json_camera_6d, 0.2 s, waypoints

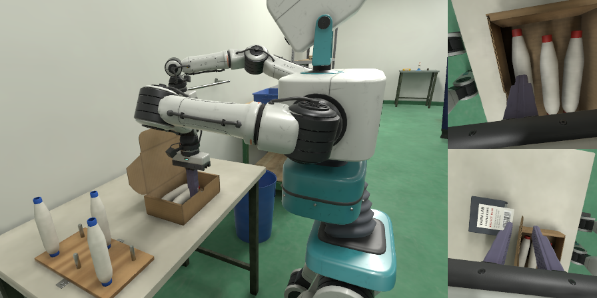R -151 -75 1074, 12 87 47, 88 12 -46, 39. L -108 169 942, 4 94 33, -88 -12 46, 0. Base. Camera 515, -4 -94 -33
{"right": {"position": [-0.151, -0.075, 1.074], "rotation": [0.458, -0.470, 0.755, 0.880, 0.123, -0.458], "gripper": 0.039}, "left": {"position": [-0.108, 0.169, 0.942], "rotation": [-0.471, 0.312, -0.825, -0.881, -0.123, 0.456], "gripper": 0.000}, "base": [0.000, 0.000, 0.000]}

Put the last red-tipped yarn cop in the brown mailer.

{"right": {"position": [-0.152, -0.074, 1.075], "rotation": [0.453, -0.471, 0.757, 0.883, 0.121, -0.453], "gripper": 0.039}, "left": {"position": [-0.132, 0.149, 0.947], "rotation": [-0.471, 0.312, -0.825, -0.881, -0.119, 0.458], "gripper": 0.000}, "base": [0.000, 0.000, 0.000]}
